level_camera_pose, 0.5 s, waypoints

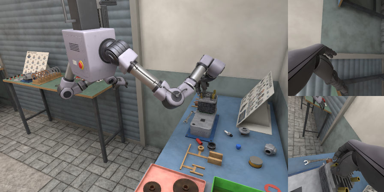R 334 499 1083, 0 100 0, -32 0 95, 20, tips 14 29 124, 22 64 125, 5 64 125, -11 40 66, -27 38 60. L -239 597 1492, -24 74 63, -90 8 -44, 96, tips 15 12 123, 26 -105 124, 5 -106 125, -16 -106 122, -40 -102 103. Base. Camera 707, -2 42 91, 100 6 0
R584625521500600500468500595020t500500500i500500500m500500500r500500500l500500500 L440649623476574563410508456096t500500500i500500500m500500500r500500500l500500500 B500500500

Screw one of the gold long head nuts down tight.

R585625521500600500468500595019t501501500l500500499 L441649623476574563411509456096
